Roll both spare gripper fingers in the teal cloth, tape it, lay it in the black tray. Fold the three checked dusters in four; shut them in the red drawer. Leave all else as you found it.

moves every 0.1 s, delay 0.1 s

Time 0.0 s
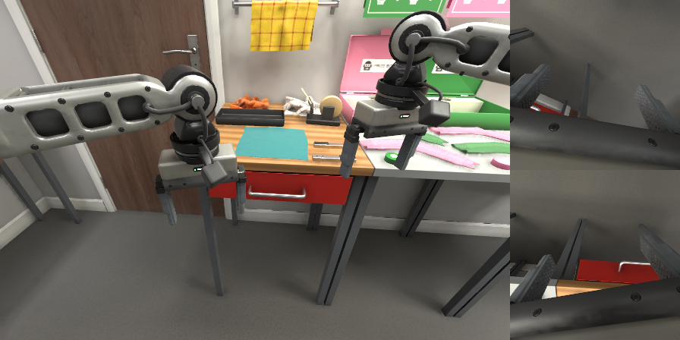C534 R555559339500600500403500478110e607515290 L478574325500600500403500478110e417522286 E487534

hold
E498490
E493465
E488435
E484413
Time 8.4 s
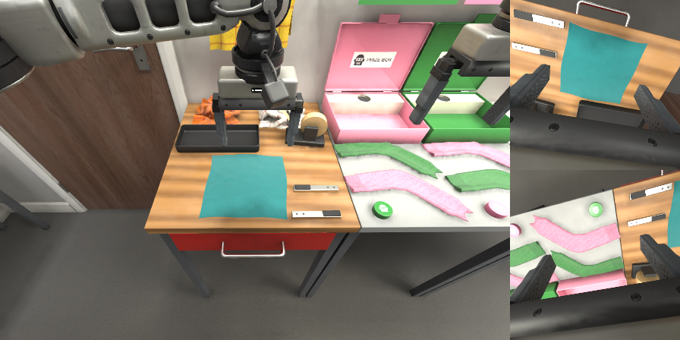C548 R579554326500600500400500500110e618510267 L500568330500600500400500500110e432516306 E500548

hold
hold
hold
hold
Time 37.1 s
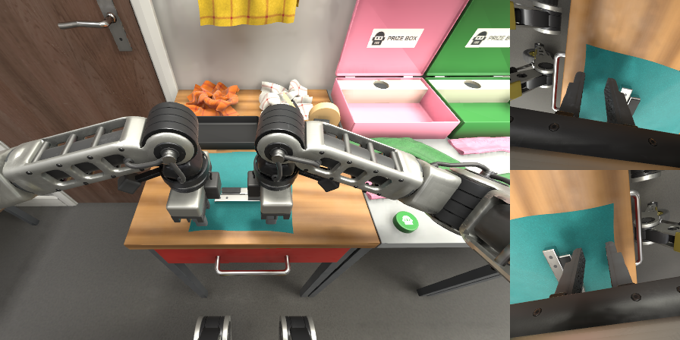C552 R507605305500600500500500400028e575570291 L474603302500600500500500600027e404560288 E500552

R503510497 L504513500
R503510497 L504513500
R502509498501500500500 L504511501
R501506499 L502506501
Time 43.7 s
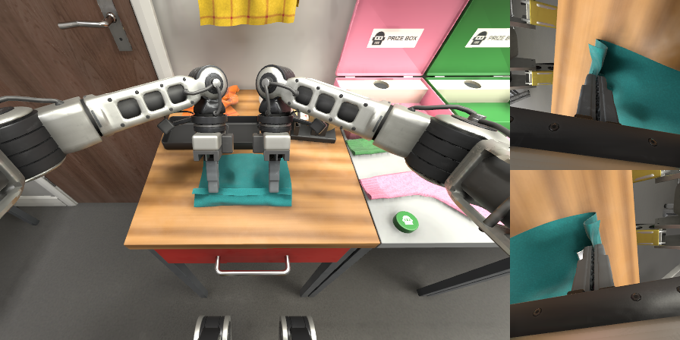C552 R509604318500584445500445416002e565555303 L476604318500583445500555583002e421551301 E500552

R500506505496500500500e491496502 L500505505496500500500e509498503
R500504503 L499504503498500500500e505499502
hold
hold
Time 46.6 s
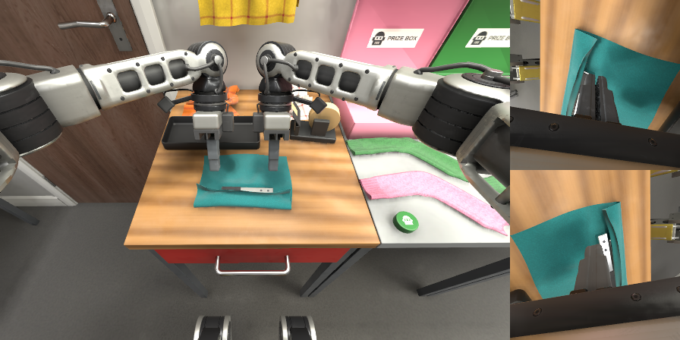C552 R509599328500590455500455410000e564543306 L477598328500590455500545590000e423542304 E500552

R496497484512499500500 L503497485512500499500
R497499485511500500500 L502498485511500499500
R499500485510500500500 L501500485510500500500
R500500485510500500500 L501501485510500500500
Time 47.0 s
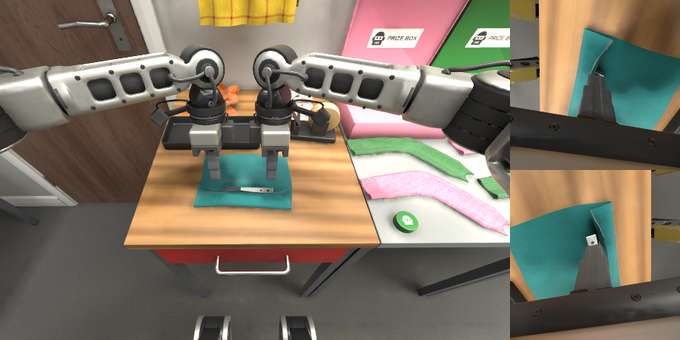C552 R508598322500596472500472404000e572541305 L478597322500596471500529596000e415540302 E500552

R500501485511500500500 L500501485511500500500
R500502486511500500500 L499502486511500500500
R500504487510499500500e507513495 L500504487510500500500
R497506488508498501500e501543488 L500506488507500500500
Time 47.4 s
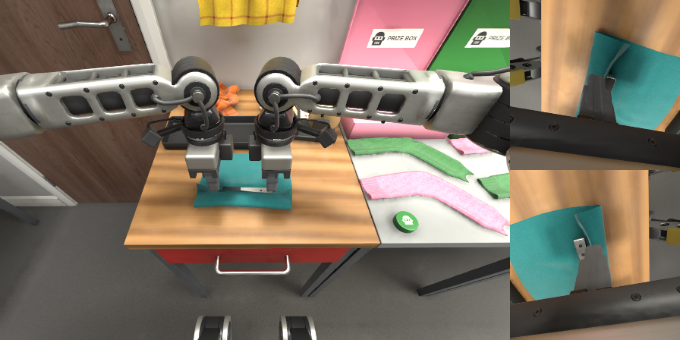C552 R508598315501599488500488401000e577541304 L478598315500599488500512599000e409540299 E500552

R499509490505500501500e496563479 L500509490505500500500
R502510493504502500500e496546482 L501511492505500500500e498520494
R502511495504501499500e500520490 L501511495504500500500e499535490
R500510498 L499510497502500500500e500528491
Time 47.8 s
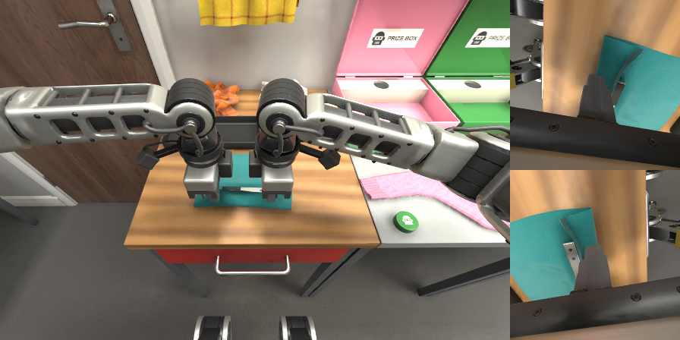C552 R507601311499600498500498400000e577560297 L478601311500600498500502600000e407543297 E500552

R500510499 L499509499
R500508501500500500500 L500508501
R500507503 L500507503
R500505505 L500504505
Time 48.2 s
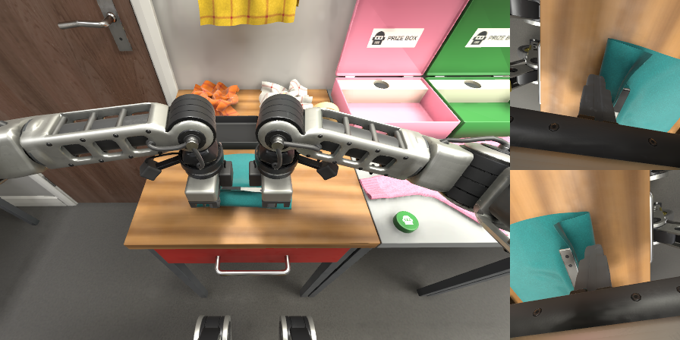C552 R508605311500600500500500400000e577562296 L478606311500600500500500600000e407551295 E500552

R500503507 L500503507
R500501508 L500501509
R500501509 L500501509
R500501509 L500501509
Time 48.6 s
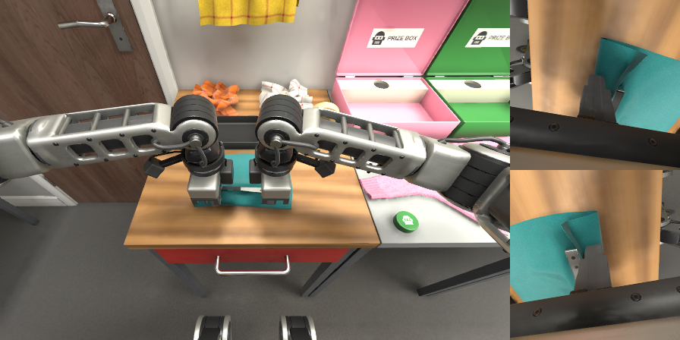C552 R508607313500600500500500400000e577562296 L478607313500600499500501600000e408551295 E500552

R500501509 L500501509
R500501509 L500501509
R500501509 L500501509
R500501508 L500501508
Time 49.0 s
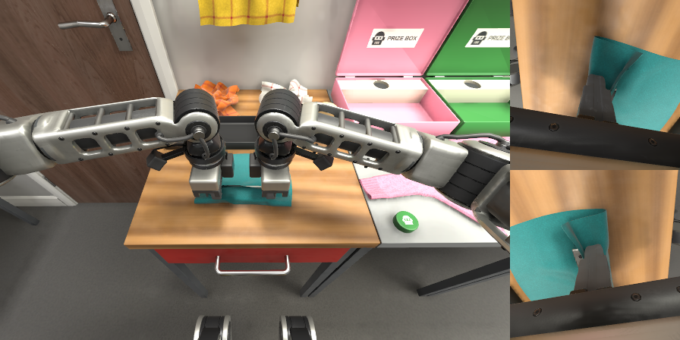C552 R508607317500600500501500400000e576561297 L478607317500600499500501600000e409551296 E500552

R500501508 L500501508
R500501508 L500501508
R500501508 L500502508
R500502508 L500502508
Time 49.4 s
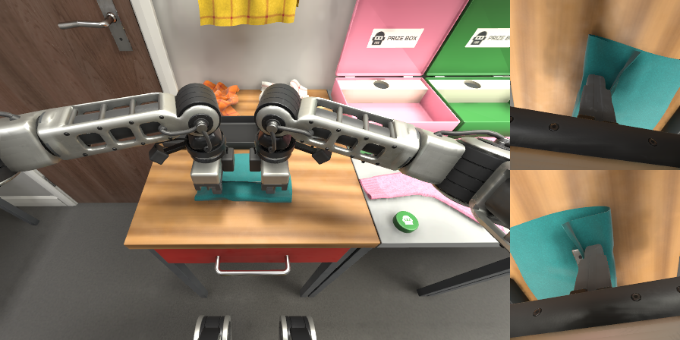C552 R508607321500600500501500400000e575560298 L478607321500600499500501600000e410551297 E500552

R500502508 L500502507
R500502507 L500502507
R501502507 L499502507
R501501507 L499501507
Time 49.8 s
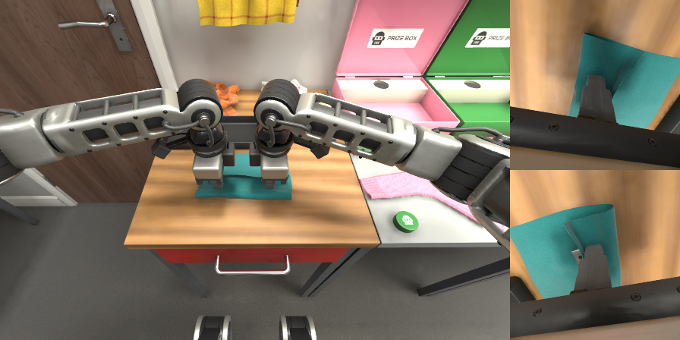C552 R507607324500600500501500400000e574560298 L478607324500600499500501600000e411550297 E500552

R500499507 L499500507
R500496507 L500496507
R500492507 L500492507
R500489507 L500489507
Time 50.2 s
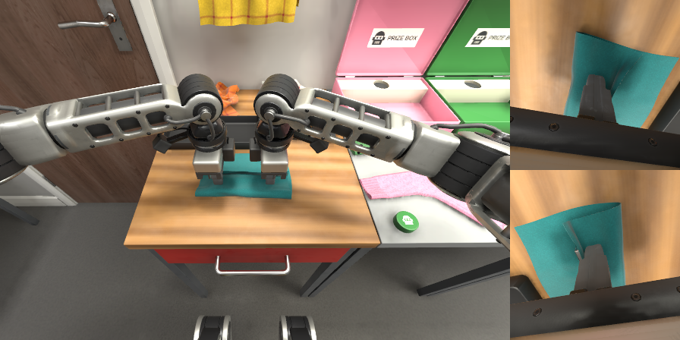C552 R508606327500600500500500400000e574559299 L478606327500600499500501600000e412550298 E500552

R500489506 L500489506
R500493504 L500493504
hold
hold
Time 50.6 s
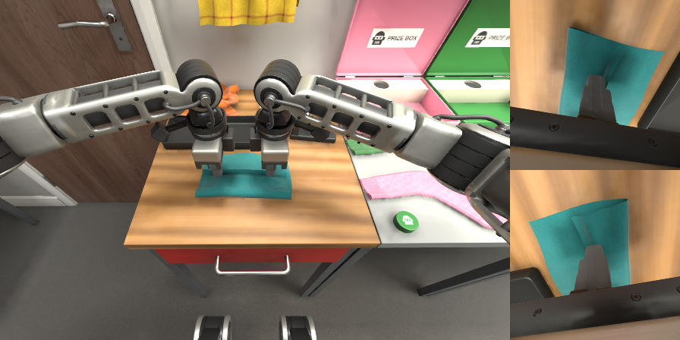C552 R508602329500600500501500400000e573557300 L478602329500600499500501600000e412548299 E500552

hold
R500500511500500500525 L500500511500500500525
R500499522 L499499522
R501499526 L498500526501499500500
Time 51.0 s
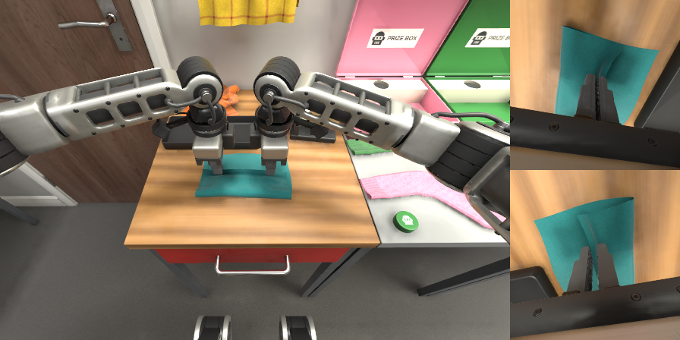C552 R508602333500600500500500400023e572556301 L478602332500600499500501600018e413548299 E500552

R501501523 L498501523
R500504519 L499504520
R500508516 L500507517
R501510512 L500510514
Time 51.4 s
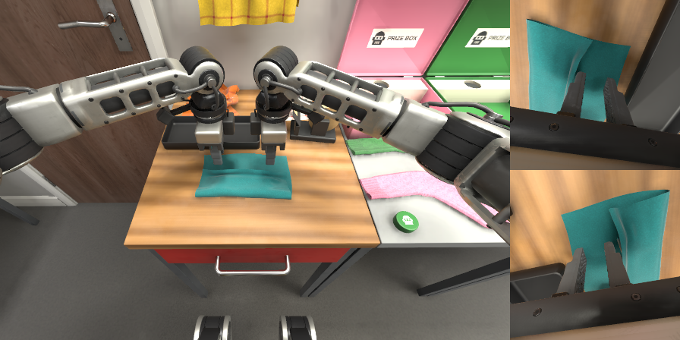C552 R508603342500600500500500400025e568554302 L477603342500600500499500600025e417547301 E500552

R501510510 L499511511
R501511507 L499511507
R500510504 L499510505
R499509502 L500509503
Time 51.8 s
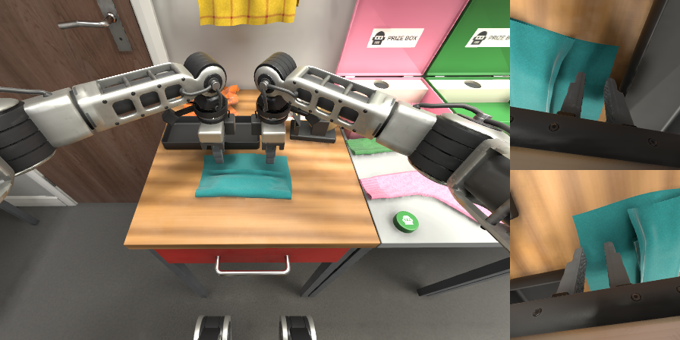C552 R508608346500600500500500400025e566555303 L477608346500600500499500600025e420548302 E500552

R500509501 L500508502
L500505501
L500502500
hold
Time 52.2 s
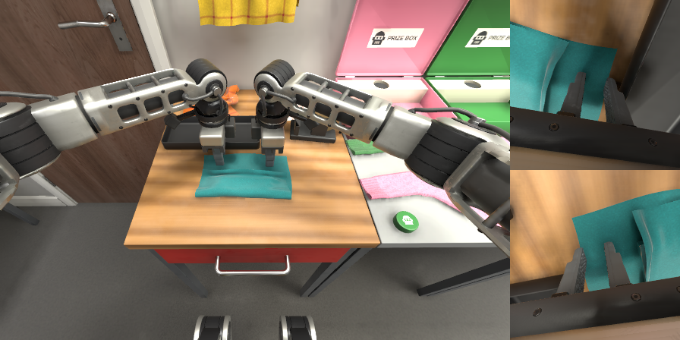C552 R508610346500600500501500400025e565556302 L477610347500600500499500600025e420550302 E500552

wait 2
R500501500 L500501500
R500502500 L500502500
R500502500
R500502500 L500502500
R500503500 L500503500
hold
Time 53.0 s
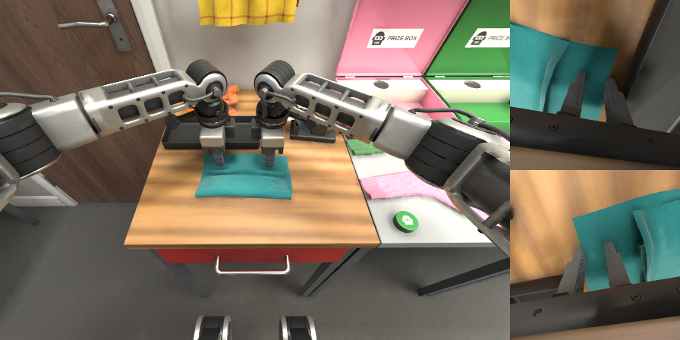C552 R508611346500600500501500400025e565556302 L477611347500600501499499600025e420550302 E500552

hold
R500503500500500500490 L500503500500500501490
R500503500500500500490 L500503500500500501490
R500503500500500500491 L500502500500500500490
R500503500500500500492
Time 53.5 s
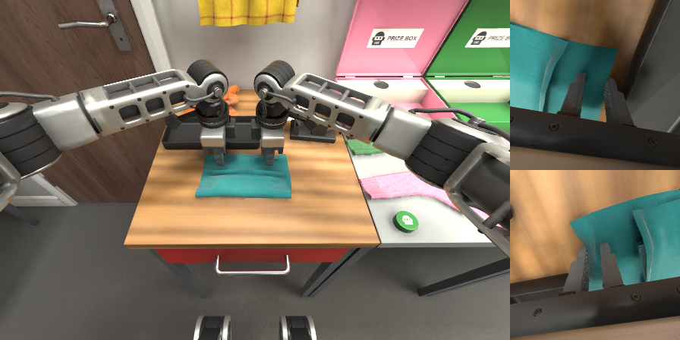C552 R508611346500600500501500400008e565556302 L477611347500600501499499600025e421550302 E500552

hold
R501503500499500500495 L500503500499500500492
L500503500499500500492
L500503500500500500495
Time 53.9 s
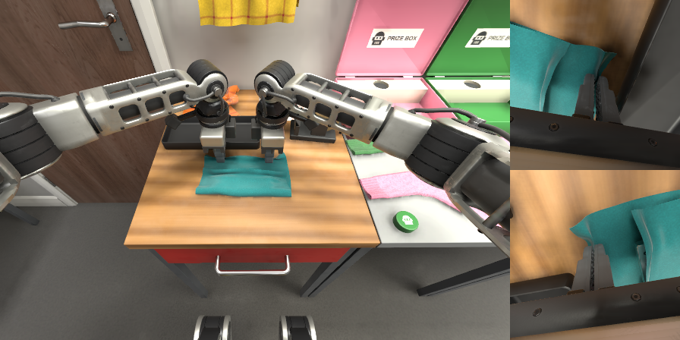C552 R508611346500600500501500400002e565556302 L477611347500600500499500600005e421550302 E500552

L500502500
hold
hold
L500503500
hold
L500502500
hold
hold
L500503500
hold
hold
L500502500
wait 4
R501500500 L500499499
R501496500500501499500 L500496498
R500493499 L500493498499500500500
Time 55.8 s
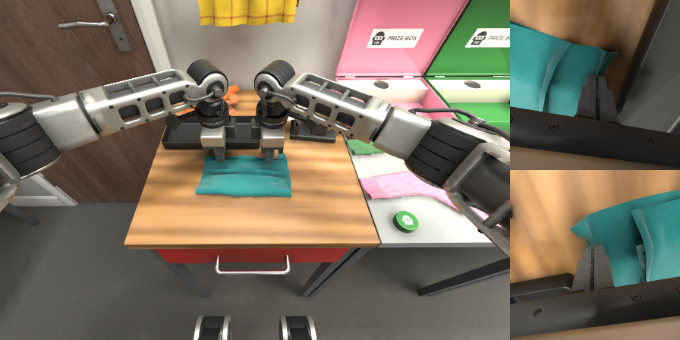C552 R508610346500600500501500400002e565556302 L477610347500600500499500600002e420549302 E500552

R500492499 L500491498
R500492498 L500492497
R500492497 L499492496
R500492496 L499492496
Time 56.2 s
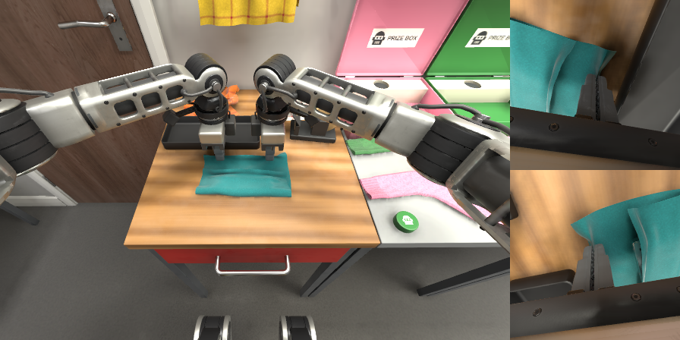C552 R508607346501600500500500400002e566555303 L477607346500600500499500600002e420548302 E500552

R500492495 L500492496
R500493495 L500493495
R500493494 L500493494
R500493493 L500493493
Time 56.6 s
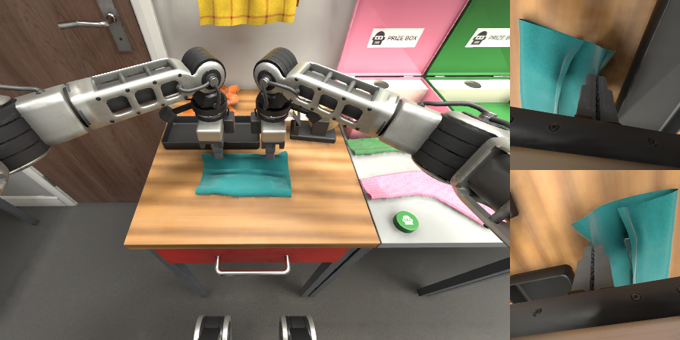C552 R508604344500600500500500400002e567554303 L477604344500600500499500600002e418547302 E500552

R500493492 L500493491
R500494490 L500494490
R500494489 L500494490
R500495489500500500500 L500495490501500500500
